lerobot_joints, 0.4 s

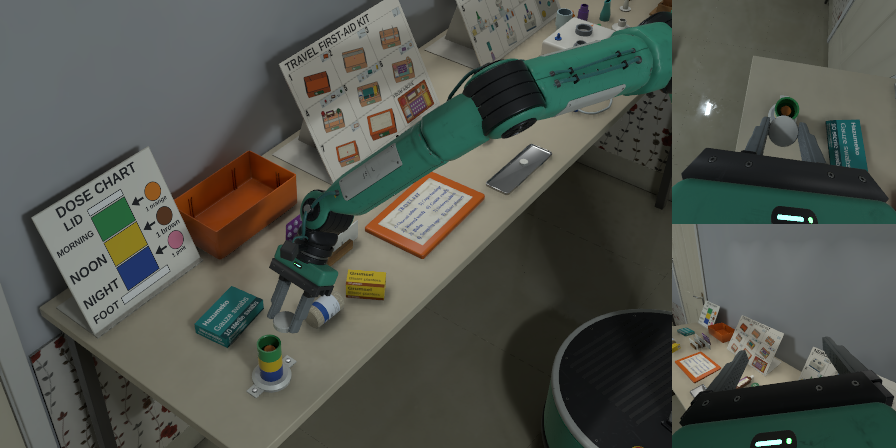R joints 24 40 -4 140 -114 55 -14, 501 -159 482, 66 75 -7, 73 -60 33, 110. L joints 13 102 -68 72 77 -39 -81, 230 957 125, -12 55 -83, 98 22 0, 41. Torso joints 727. Base. Camera -759 1521 1319, 63 -43 -65, -58 -82 -1
{"right_j1.pos": 24.1, "right_j2.pos": 40.0, "right_j3.pos": -4.0, "right_j4.pos": 140.3, "right_j5.pos": -114.0, "right_j6.pos": 55.0, "right_j7.pos": -13.6, "right_grip.pos": 100, "left_j1.pos": 13.2, "left_j2.pos": 101.7, "left_j3.pos": -68.3, "left_j4.pos": 71.9, "left_j5.pos": 76.8, "left_j6.pos": -38.7, "left_j7.pos": -80.7, "left_grip.pos": 37, "t1.pos": 727.5, "forward.pos": 0.0, "left.pos": 0.0, "turn_left.pos": 0.0}

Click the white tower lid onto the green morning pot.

{"right_j1.pos": 24.1, "right_j2.pos": 40.0, "right_j3.pos": -3.9, "right_j4.pos": 140.4, "right_j5.pos": -114.0, "right_j6.pos": 55.0, "right_j7.pos": -13.6, "right_grip.pos": 100, "left_j1.pos": 13.6, "left_j2.pos": 99.3, "left_j3.pos": -67.2, "left_j4.pos": 66.8, "left_j5.pos": 78.5, "left_j6.pos": -39.5, "left_j7.pos": -84.8, "left_grip.pos": 28, "t1.pos": 727.5, "forward.pos": 0.0, "left.pos": -0.1, "turn_left.pos": 0.0}
